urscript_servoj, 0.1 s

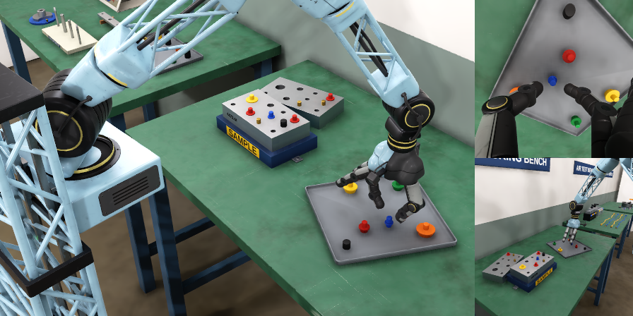R joints 48 47 15 102 -14 35 -116, 593 -383 63, 0 7 -100, 0 100 7, 36, tips 0 -31 176, 30 124 157, 0 28 178, -30 125 157. Torso joints 613. Camera -397 -1076 1040, 51 64 -57, 75 -66 -6
servoj([0.8448, 0.8243, 0.2663, 1.7831, -0.2444, 0.6125, -2.0237])
rq_move(195)
set_thumb([0.000, -0.031, 0.176])
set_index([0.030, 0.124, 0.157])
set_middle([0.000, 0.028, 0.178])
set_ring([-0.030, 0.125, 0.157])
set_torso([0.613])

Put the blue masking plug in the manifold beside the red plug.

servoj([0.8409, 0.8318, 0.2634, 1.7829, -0.2466, 0.6046, -2.0201])
rq_move(198)
set_thumb([0.000, -0.029, 0.176])
set_middle([0.000, 0.026, 0.178])
set_ring([-0.030, 0.124, 0.157])
